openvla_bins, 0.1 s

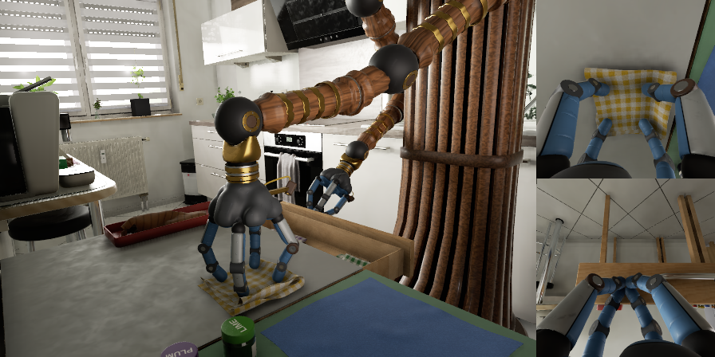R 162 116 1250, -58 76 -30, 3 -35 -94, 4, tips 0 -12 178, 13 0 178, 0 11 178, -13 0 178. L -35 177 684, 5 97 22, 99 -2 -15, 85, tips 0 52 179, 51 0 179, 0 -52 179, -53 -1 179. Base. Camera 1100, -5 -97 -22

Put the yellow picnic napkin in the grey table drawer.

128 128 128 128 128 128 0 128 128 128 128 128 128 128 128 128 128 128 128 131 127 131 128 128 128 111 128 128 128 129 128 128 128 128 128 128 128 128 128 128 128
